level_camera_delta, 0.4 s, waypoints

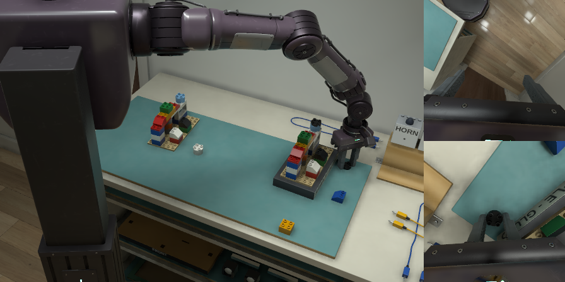R 416 965 1166, 0 100 0, -94 0 -33, 31. L -682 535 1321, 0 100 0, -100 0 -5, 110. Base. Camera 991, 0 60 80, 100 -1 0

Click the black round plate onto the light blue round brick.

R492439504500500500470 L500500500 B500500500
